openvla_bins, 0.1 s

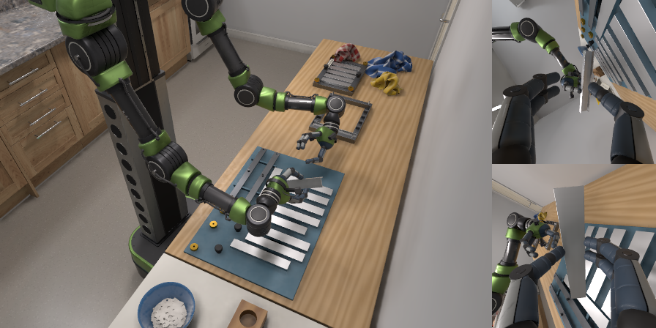R 182 66 1216, 70 -12 70, 17 99 0, 27, tips 0 -22 145, 12 22 147, -12 22 146. L 215 -38 1336, -72 53 -44, 47 85 25, 42, tips 0 30 145, 12 -29 147, -12 -29 147. Base. Camera 1904, 0 -72 -69

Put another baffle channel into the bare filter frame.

134 117 134 135 133 119 24 128 128 128 128 128 128 128 128 128 129 130 126 123 127 132 85 128 128 128 128 128 128 128 128 128 128 128 128
